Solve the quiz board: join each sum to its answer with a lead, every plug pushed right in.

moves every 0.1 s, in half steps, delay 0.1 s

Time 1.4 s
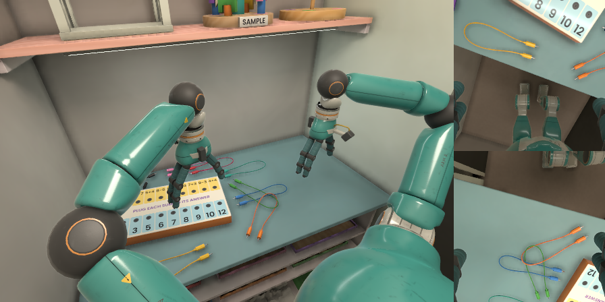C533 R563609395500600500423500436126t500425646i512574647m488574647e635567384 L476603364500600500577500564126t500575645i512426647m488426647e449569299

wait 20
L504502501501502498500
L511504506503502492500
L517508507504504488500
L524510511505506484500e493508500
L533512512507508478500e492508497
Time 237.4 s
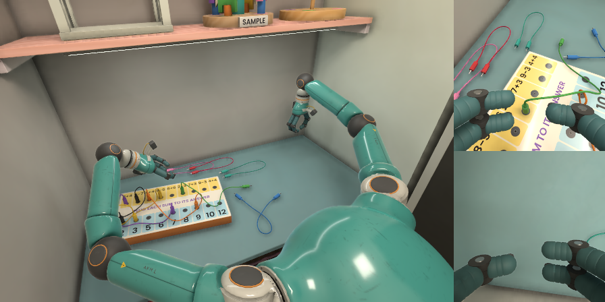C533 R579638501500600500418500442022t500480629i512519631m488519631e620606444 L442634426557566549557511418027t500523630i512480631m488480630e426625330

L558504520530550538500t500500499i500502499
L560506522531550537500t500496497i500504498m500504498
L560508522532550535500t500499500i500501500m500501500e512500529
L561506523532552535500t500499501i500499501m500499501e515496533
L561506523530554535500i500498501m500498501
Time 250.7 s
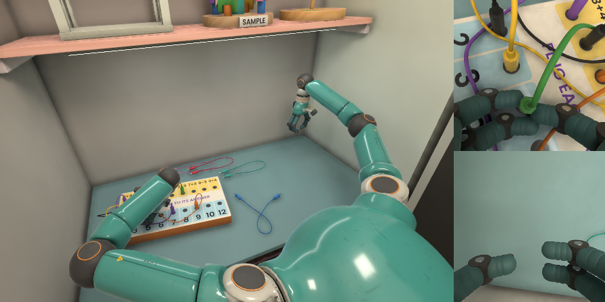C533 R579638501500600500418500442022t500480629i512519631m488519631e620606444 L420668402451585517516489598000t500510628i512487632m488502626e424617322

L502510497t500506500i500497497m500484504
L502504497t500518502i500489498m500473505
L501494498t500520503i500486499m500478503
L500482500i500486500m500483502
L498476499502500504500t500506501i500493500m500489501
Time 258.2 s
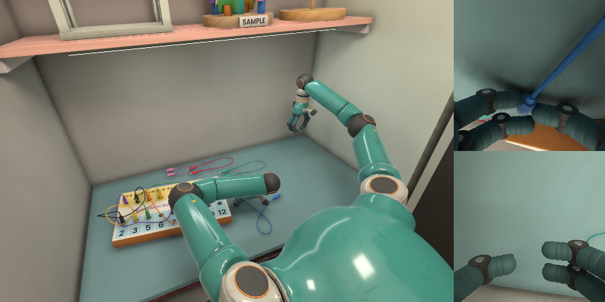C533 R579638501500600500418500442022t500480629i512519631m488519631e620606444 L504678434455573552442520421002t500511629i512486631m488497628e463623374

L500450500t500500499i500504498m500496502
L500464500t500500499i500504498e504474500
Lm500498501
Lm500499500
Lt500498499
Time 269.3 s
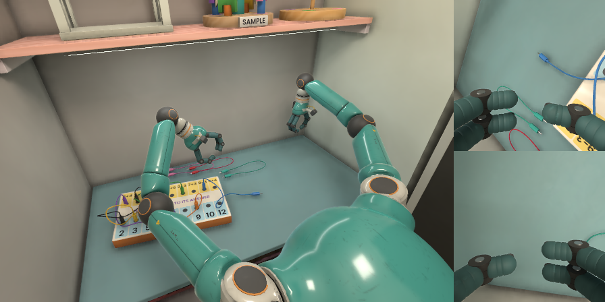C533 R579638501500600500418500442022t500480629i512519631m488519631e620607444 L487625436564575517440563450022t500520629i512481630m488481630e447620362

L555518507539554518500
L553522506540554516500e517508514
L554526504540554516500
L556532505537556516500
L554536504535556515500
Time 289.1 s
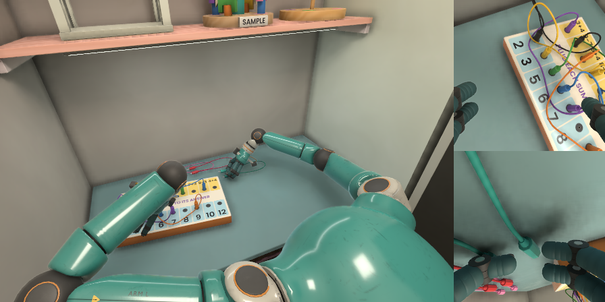C533 R492678470435573477513481403022t500480629i512519631m488519631e594643444 L435637376453583530524479595108t500563646i512438647m488439647e425600295

hold
hold
Rt500504501i500496500m500496500
Rt500505500i500495500m500495500
Rt500505500i500495500m500495500
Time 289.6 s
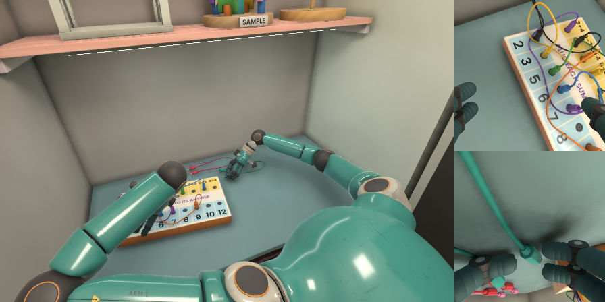C533 R492679470435573477512481403020t500481629i512518631m488518631e594644444 L435637376453583530524479595108t500563646i512438647m488439647e425600295

R498502499t500504500i500495500m500495500
Ri500495500m500495500
Rt500503500
Rt500501499i500497499m500498499
Rt500508495i500492496m500493496
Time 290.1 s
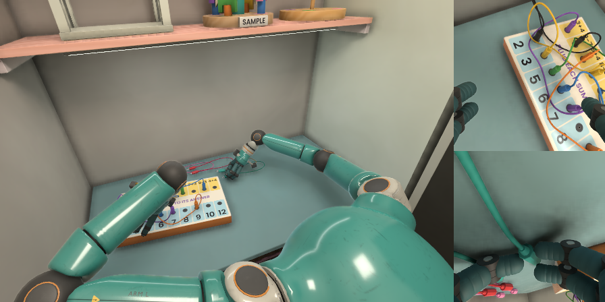C533 R492679469435573477513480403008t500487630i512513631m488511631e593644444 L435637376453583530524479595108t500563646i512438647m488439647e425600295

Rt500513491i500487493m500489493
Rt500512492i500488494m500491495
Rt500511493m500496498
R500502500t500509495i500489495m500500502
R500500500t500507496i500490496m500502503
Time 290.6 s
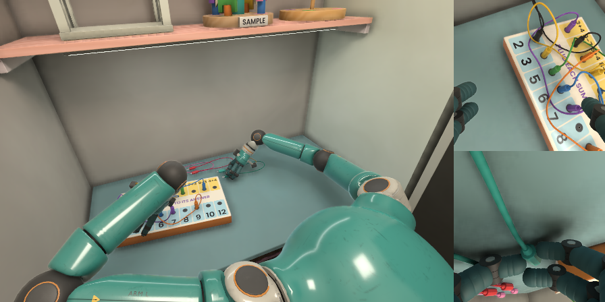C533 R492679469435573477512480403001t500489629i512514631m488501625e593644444 L435637376453583530524479595108t500563646i512438647m488439647e425600295

R500494500t500505497i500491497m500503503
R500482500t500504498i500493497m500504502
R500460500t500501499i500494498m500504502
R500448500
R500466500i500495498m500502501
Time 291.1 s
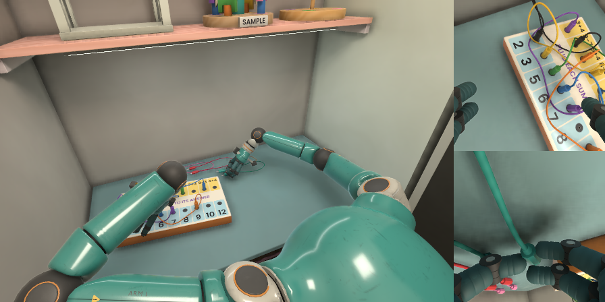C533 R492675469435573477512480403004t500488629i512513632m488505629e594642445 L435637376453583530524479595108t500563646i512438647m488439647e425600295

R500488500t500502499i500496499m500502501
R500500500t500502499i500497499 L500500500
hold
Rt500501499
hold
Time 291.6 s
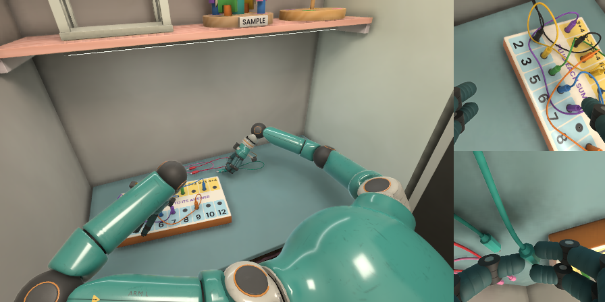C533 R492670469435573477512480403005t500487630i512512632m488507630e593640445 L435637376453583530524479595108t500563646i512438647m488439647e425600295

R500488500
R500468500501498498500
R499442494513498494500t500502499
R498418489528498489500e504440509
R497414482541494484500e499424509
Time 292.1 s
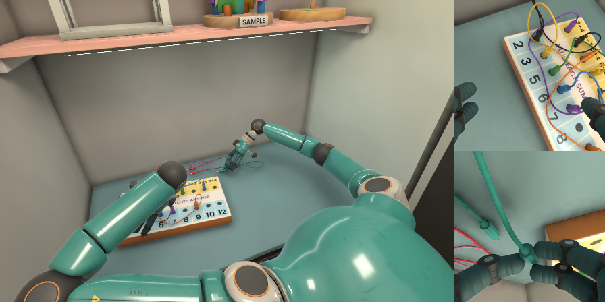C533 R492664469437575479513484402006t500487630i512512632m488508630e593636446 L435637376453583530524479595108t500563646i512438647m488439647e425600295

R497422479547492478500e486428503
R494434475549492475500e475434498
R494444472552490471500
R493454470550490466500
R493462470550490463500
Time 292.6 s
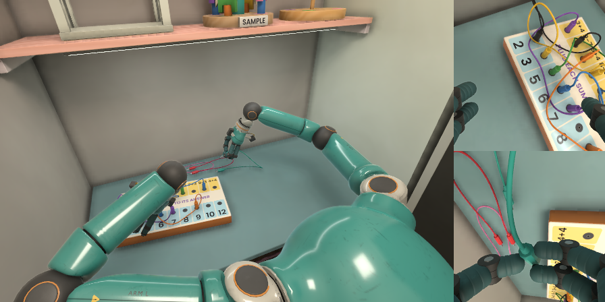C533 R491644464454588513522525406006t500487630i512512632m488508630e588617446 L435637376453583530524479595108t500563646i512438647m488439647e425600295

R493470470547488459500
R493476470544488457500
R493482470542490456500
R492486469540490452500e430446458
R492488469537492450500e430430446
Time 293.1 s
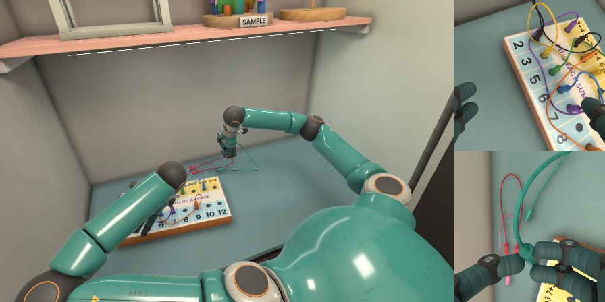C533 R490636457482587546543550425005t500487630i512512632m488508630e571603440 L435637376453583530524479595108t500563646i512438647m488439647e425600295

R493490470535494449500e428430435
R492496471532494447500e425438424
R493502474528496444500e422452414
R496504481523500453500e432478428
R496506488516500467500e450496449
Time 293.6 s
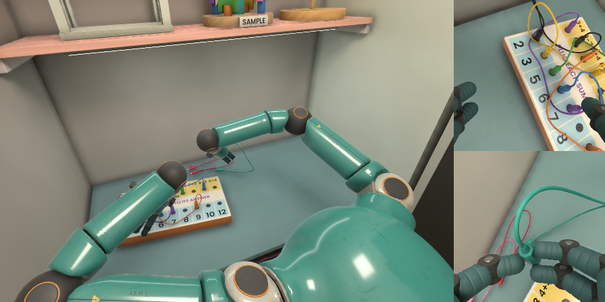C533 R489634449519563575574541447005t500487630i512512632m488508630e551586421 L435637376453583530524479595108t500563646i512438647m488439647e425600295

R499506494507500481500e474504474
R499502497503500492500
R500502500
hold
hold
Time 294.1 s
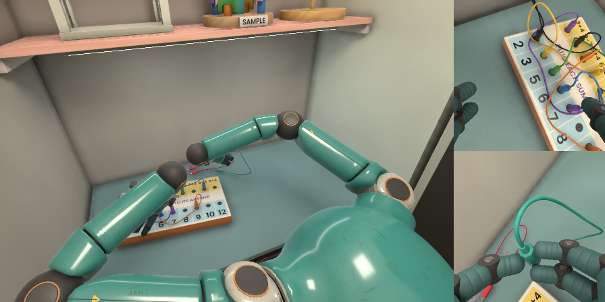C533 R489635448529553580580532450005t500487630i512512632m488508630e544586414 L435637376453583530524479595108t500563646i512438647m488439647e425600295

hold
hold
hold
R481500485497502501500
R461502473493506500500
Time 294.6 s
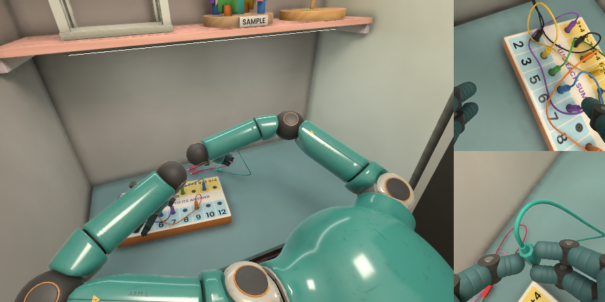C533 R489635447529553580580532449005t500487630i512512632m488508630e544586414 L435637376453583530524479595108t500563646i512438647m488439647e425600295

R450514466487510499500
R452530467484514499500
R471556479487510499500
R490578494493506500500
R499588502e488546504
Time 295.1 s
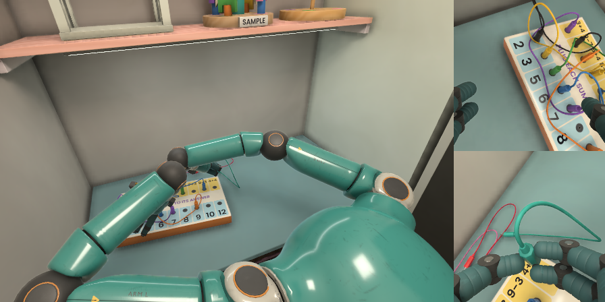C533 R478645440537561570575525439005t500487630i512512632m488508630e532598403 L434637376453583530524479595108t500563646i512438647m488439647e425600295

R499586502e493540503
R500568500
R500550500
R500524500
R500508500
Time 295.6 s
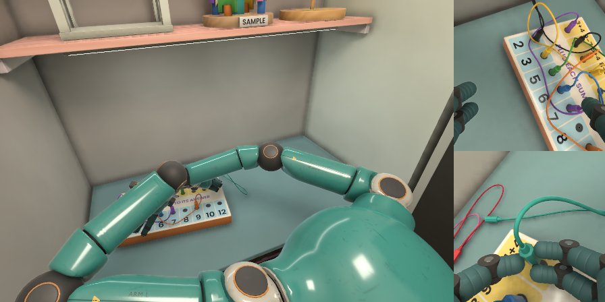C533 R478663440537562569575525438005t500487630i512512632m488508630e530609404 L435637376453583530524479595108t500563646i512438647m488439647e425600295

hold
hold
R498502499
R499506497
R501508498
R500506500t500503498
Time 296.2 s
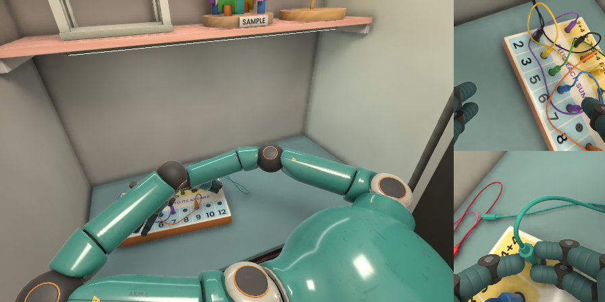C533 R478664439537562569575525438005t500487630i512512632m488508630e530610404 L435637376453583530524479595108t500563646i512438647m488439647e425600295

R499506502496500502500t500505497i500495498m500498499
R500506500490500505500t500508496i500493497m500496498
R500506500483500508500t500509495i500492496m500495498
R500506500479500510500i500491495m500496498
R500506500475500513500i500490495
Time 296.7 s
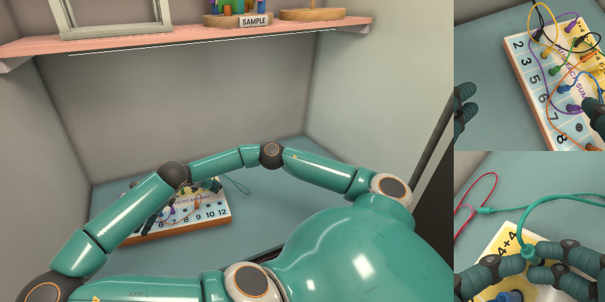C533 R478666439534570563574522436003t500489629i512513632m488504628e531609406 L435637376453583530524479595108t500563646i512438647m488439647e425600295

R499506502473500513500t500510494i500488494m500498499
R499506502471500512500t500508495i500490495m500499500
R500506500475498510500t500509494i500489494
R500504500484498506500t500510493i500487493m500498499
R500504500493500503500t500512492i500486492m500497498
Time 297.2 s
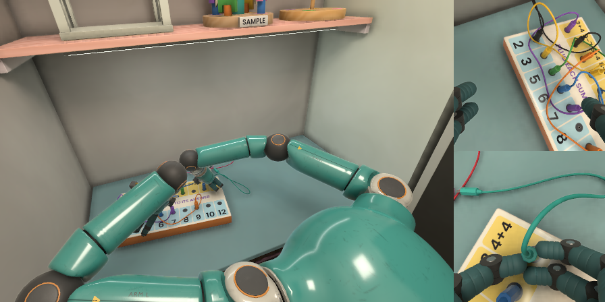C533 R478667439525586545572514432001t500489629i512513632m488502628e537607415 L435637376453583530524479595108t500563646i512438647m488439647e425600295

Rt500513491i500484491m500496497
Rt500514490i500483490m500496497
Rt500515489i500481489m500496497
R499504502498500496500
R499506502496500495500t500516489i500480489m500495497
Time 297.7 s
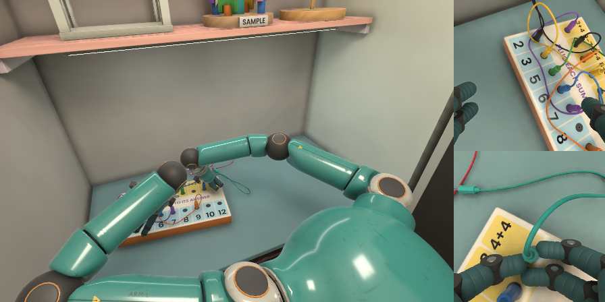C533 R478667439525587543572513432000t500490629i512514632m488499626e538607416 L435637376453583530524479595108t500563646i512438647m488439647e425600295

R498512499
R498520499
R498522499
R500520500
hold
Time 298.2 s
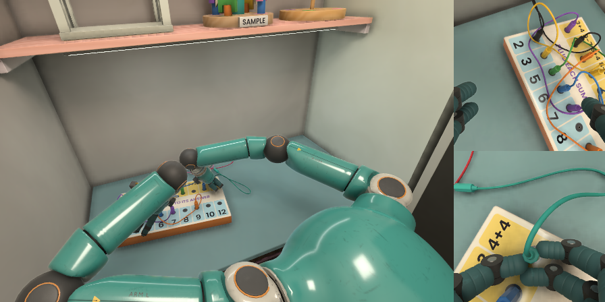C533 R478668439527587542572512431000t500490629i512514633m488499626e537609415 L435637376453583530524479595108t500563646i512438647m488439647e425600295

Rt500512493i500484492m500497498
R499512497t500504498i500494498m500499499
R499506497t500499500i500501500m500501500
R499500497t500498500i500502500m500502500
R498492499t500496500i500504500m500504500e499488494
R500480500t500495500i500504500m500505500
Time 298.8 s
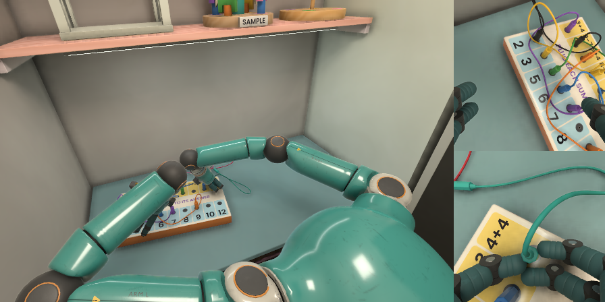C533 R478669439527587542572511431002t500488629i512516633m488500626e537609415 L435637376453583530524479595108t500563646i512438647m488439647e425600295

R501474498504500498500t500488502i500510499m500517503
R505480496521500492500t500485500i500513498m500520503
R509482494542498489500t500488500i500509498m500519503
R510484492552498488500i500504499m500514502
R510486492551498487500
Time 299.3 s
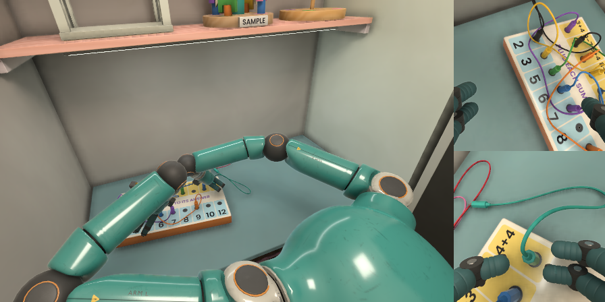C533 R479663439531574559573521436035t500472629i512528631m488521629e535605412 L435637376453583530524479595108t500563646i512438647m488439647e425599295

R508492495533500493500
R503498499511500498500
hold
hold
R496484488e496478483
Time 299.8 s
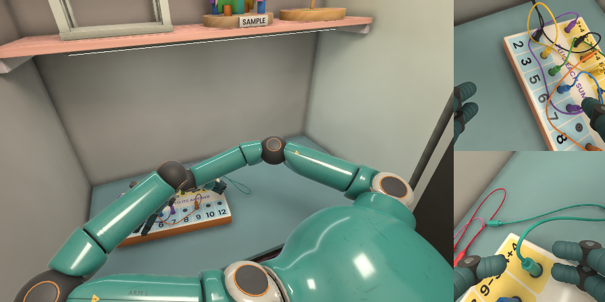C533 R481661438533560573575531441040t500471629i512528631m488527630e533605407 L435637376453583530524479595108t500563646i512438647m488439647e425599295

R491462473e492464471
R486432455e492458464
R480410442e490458456
R483426449e491466459
R492464476e497484479
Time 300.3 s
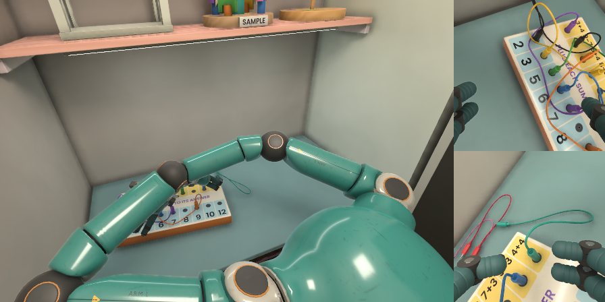C533 R477646428533560573575531441040t500471629i512528631m488527630e531596400 L435637376453583530524479595108t500563646i512438647m488439647e425600295

R499492494
hold
hold
hold
R501484506500504507500t500506500i500495500m500495500
R501468513503508518500
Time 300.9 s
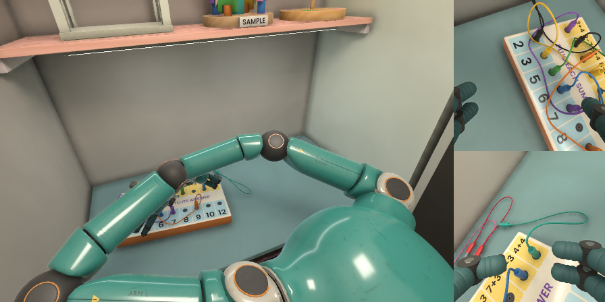C533 R477643426533560573575530441040t500471629i512528631m488527630e530594397 L435637376453583530524479595108t500563646i512438647m488439647e425600295

R502462527508518536500t500505500i500495500m500495500
R503462540510528551500i500495500m500495500
R504470550509532560500i500495500
R503480554508532562500t500502500
R505488555506534561500t500501500i500499500m500500501e540480545
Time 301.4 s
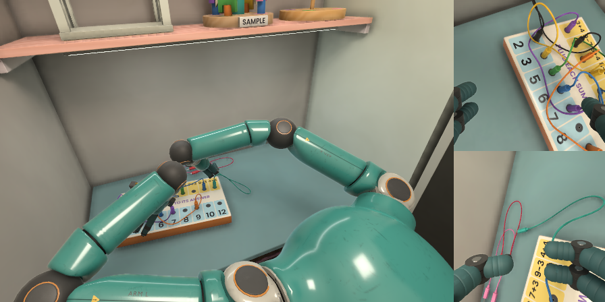C533 R477634435523566571545557432026t500477629i512521631m488520630e537587405 L435637376453583530524479595108t500563646i512438647m488439647e425600295

R504492557505536560500t500502499i500497499m500497499
R503498559503536559500t500502500i500499500m500499500
R505504560498538558500t500503499i500497499m500497499
R505510560496538559500t500501500i500501500m500501500
R505514560496538559500
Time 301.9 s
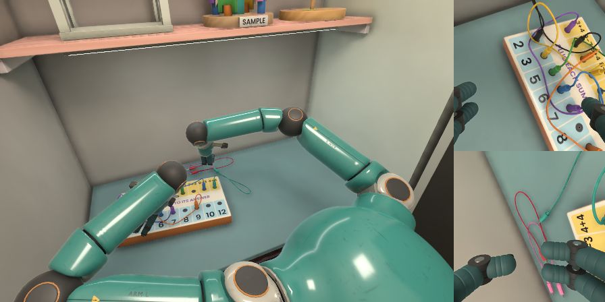C533 R477633450507574567483567428021t500480629i512518630m488518630e548585417 L435637376453583530524479595108t500563646i512438647m488439647e425600295

R505520560492540557500t500499501e539510539
R505526560491540556500
R503534559489542555500
R504544557486542555500
R504554557484542554500
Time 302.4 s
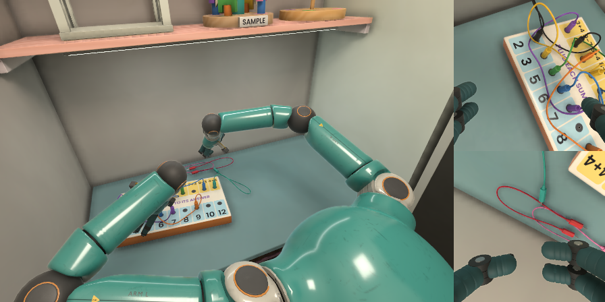C533 R478638465492578562432541439022t500480629i512519630m488519630e559589429 L435637376453583530524479595108t500563646i512438647m488439647e425600295

R503566554482542550500
R503588547480540549500
R504600538482536543500e527558529
R502586523488522526500e515544517
R499558509496508510500
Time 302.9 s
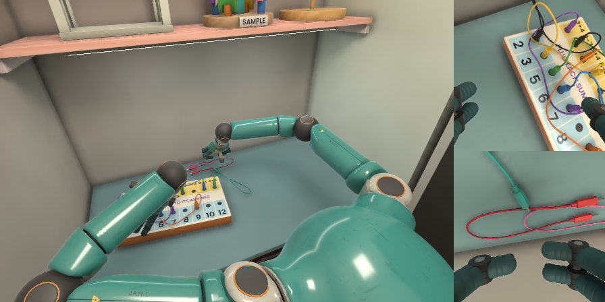C533 R478660480475581553404488473022t500480630i512519630m488519630e567604438 L435637376453583530524479595108t500563646i512438647m488439647e425600295

R499530502
hold
hold
hold
R501510498500498500500
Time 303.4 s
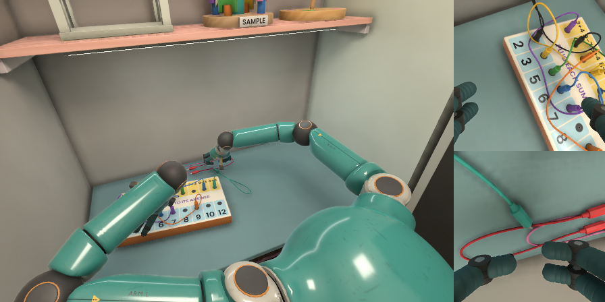C533 R478668481474581553404484477022t500480630i512519630m488519630e567608439 L435637376453583530524479595108t500563646i512438647m488439647e425600295

R501524498500496500500
R502534497500494500500
R500538496500492500500
R500534496500492500500
R501530498
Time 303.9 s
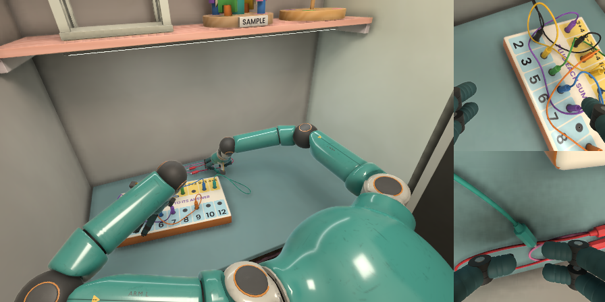C533 R478675480471581551405484472022t500480630i512519630m488519630e568611440 L435637376453583530524479595108t500563646i512438647m488439647e425600295

R500524500
R500520500
R500512500
hold
hold
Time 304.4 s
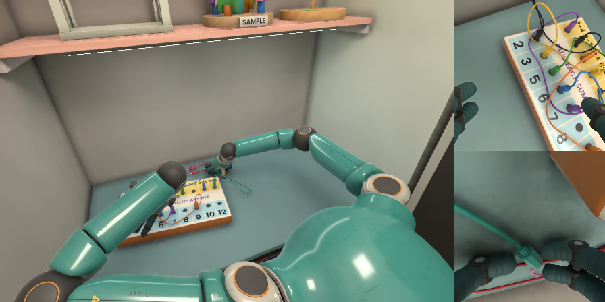C533 R478680480470581551406483471022t500480630i512519630m488519630e568615440 L435637376453583530524479595108t500563646i512438647m488439647e425600295

Rt500506500i500496500m500495500
hold
Ri500495500
Rt500503500i500496500m500495500
Rt500502500i500496500m500495500
Rt500498499i500501500m500500501
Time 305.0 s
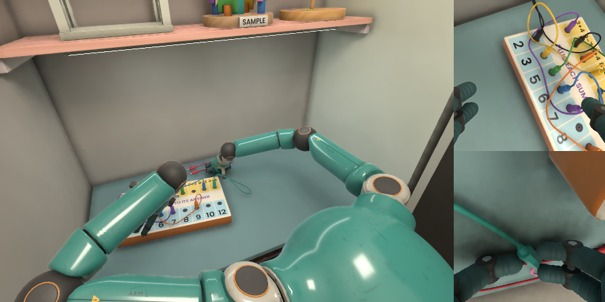C533 R478680480470581551406483471011t500485630i512514630m488514630e568615440 L435637376453583530524479595108t500563646i512438647m488439647e425600295

R500502500t500501498i500499499m500499499
hold
Rt500503499i500497500m500497499
Ri500498500
hold
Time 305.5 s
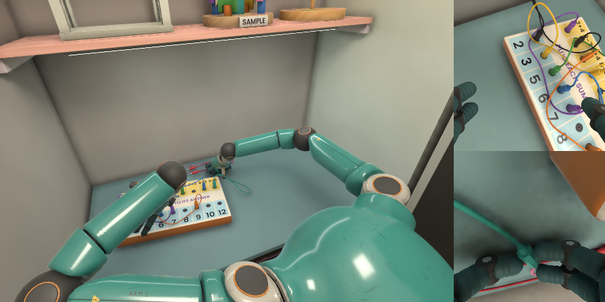C533 R478680480470581551406483471009t500486628i512512630m488513630e568615440 L435637376453583530524479595108t500563646i512438647m488439647e425600295

R500500500t500502499
R500496500t500503499i500498499
R500488500
R500472500t500504499i500497499m500498500e501476498
R500452500t500504498i500496498m500497499e504468498
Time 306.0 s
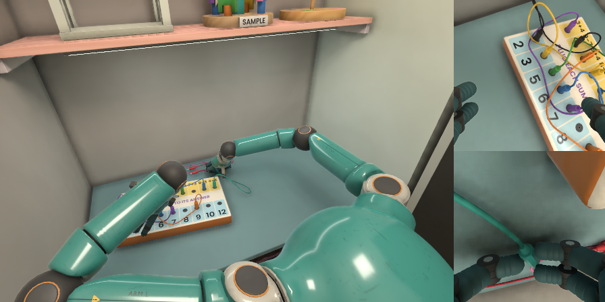C533 R478679480470581551406484471008t500487629i512512630m488511630e568614440 L435637376453583530524479595108t500563646i512438647m488439647e425600295

R500454500t500505498i500495498m500497499
R500478500t500505497i500494497m500497499
Rt500506497i500493497m500497499
Rt500504498m500499500
Ri500494497
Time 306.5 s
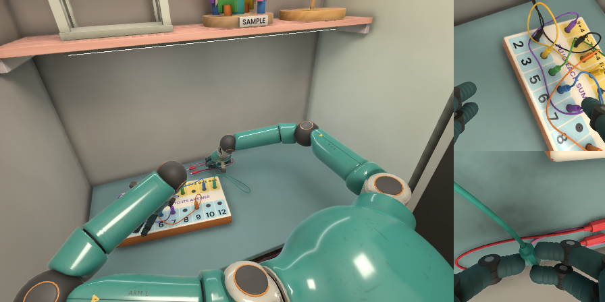C533 R478672480470581551406484471005t500488629i512513631m488507629e569609440 L435637376453583530524479595108t500563646i512438647m488439647e425599295

R498486499t500503499i500494498m500501501
R499466497499500502500i500495498
R494438487492508512500t500502499m500501501
R487412473479518525500i500496498m500501501
R476400456470526536500m500502500e515464498
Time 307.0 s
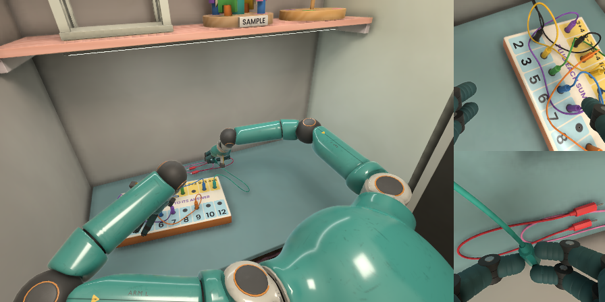C533 R477662478467581549406476476005t500487630i512512631m488508630e570606440 L435637376453583530524479595108t500563646i512438647m488439647e425599295

R470412443463532540500t500501499e509468496
R465428432457534541500e507478497
R463442431454534539500e504488498
R462456429453534536500
R459466426450534534500t500503498
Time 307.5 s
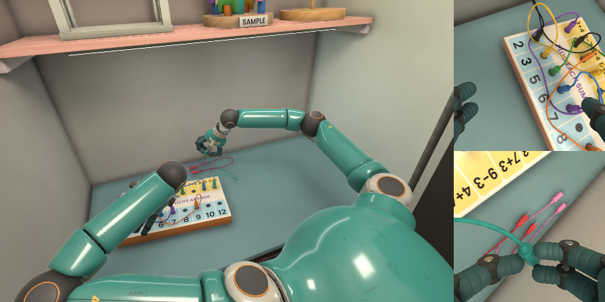C533 R468641461450581530420443520007t500487630i512512631m488509629e573599439 L435637376453583530524479595108t500563646i512438647m488439647e425600295

R457472425448534533500m500499500
R458480424446532529500i500496498
R460484425443532526500e489512498
R459488426443532523500e483512496
R459494426442528520500i500497499e485520498
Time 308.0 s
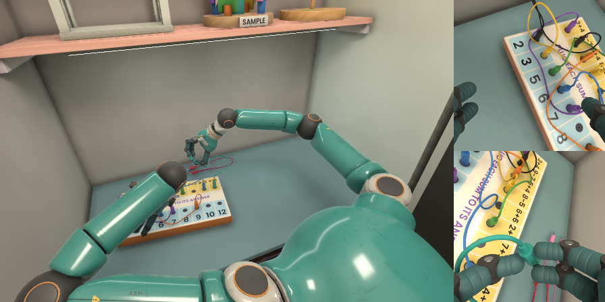C533 R457634439434575507450450571006t500487630i512512631m488509629e570602439 L435637376453583530524479595108t500563646i512438647m488439647e425600295

R459498426439528518500t500504498e485524498
R461506430436528514500i500496499m500499500
R460508429438524512500t500503498i500497498
R462516433435522509500t500503498i500496498
R466522438435522506500
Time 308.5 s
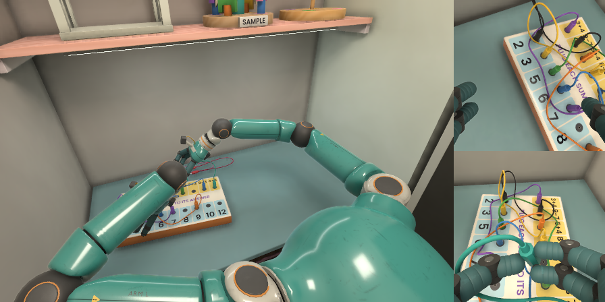C533 R446634418424563484476496597006t500487630i512512631m488508629e565609438 L435637376453583530524479595108t500563646i512438647m488439647e425600295

R473528452446518503500t500502499m500501501
R483530470463510502500i500497499
R491524485480506502500
hold
hold
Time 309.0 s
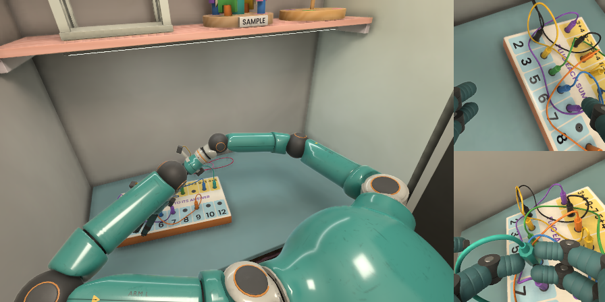C533 R441640409420553471488532594006t500487630i512512631m488508630e561620437 L435637376453583530524479595108t500563646i512438647m488439647e425600295

hold
R527500496501500498500e523486512
R550504492505500496500
R555522492511500490500
R544548490514500485500
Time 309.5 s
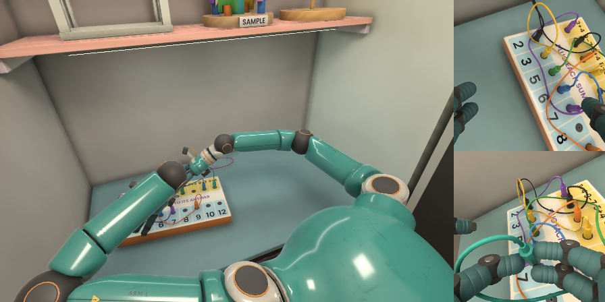C533 R448641407421556473488530595006t500487630i512512631m488508630e566617439 L435637376453583530524479595108t500563646i512438647m488439647e425600295

R525574494511500490500
R508586498
R502574501e502534501
R500552500
R500528500
